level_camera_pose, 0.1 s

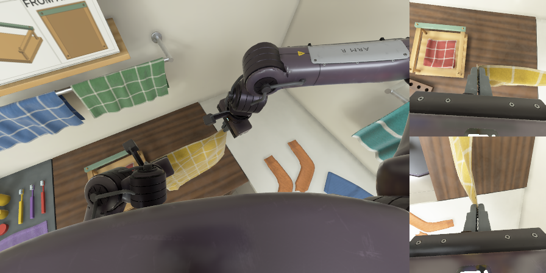R 73 484 312, -12 97 23, -46 -26 85, 2. L -167 505 181, -27 82 51, 88 0 47, 2. Base. Head -8 60. Camera 1637, 0 87 50, 100 0 0
R518621328488597523454474585002 L458626295473582551588500547002 B500500500 E500500

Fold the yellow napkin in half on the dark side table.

R518621328488597523454474585003 L458626295473582550588500547003
